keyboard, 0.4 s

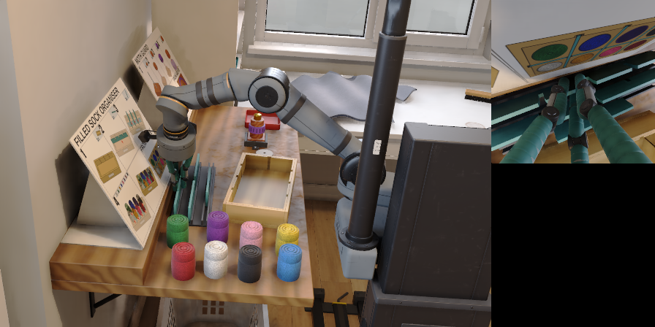R -144 792 1440, 0 94 34, -50 -29 82, 12. Base. Camera 839, 2 45 89, 100 -6 0

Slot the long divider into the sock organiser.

> d17 r58 w1 e1 x6
